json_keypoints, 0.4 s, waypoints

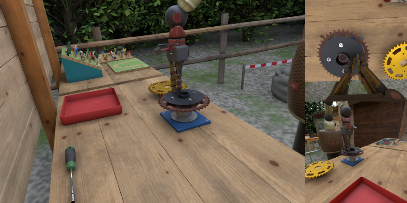R 705 74 126, 0 0 -100, 45 -89 0, 7. Base. Camera 711 877 435, 12 -90 -41, -99 -9 -8
{"arm": {"points": [704.0, 73.2, 245.9, 698.4, 85.5, 125.9, 710.6, 61.7, 125.9]}, "base": [0.0, 0.0, 0.000]}

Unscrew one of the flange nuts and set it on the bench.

{"arm": {"points": [701.9, 73.3, 229.7, 697.1, 82.3, 109.7, 708.0, 65.1, 109.7]}, "base": [-0.1, 0.2, 0.000]}
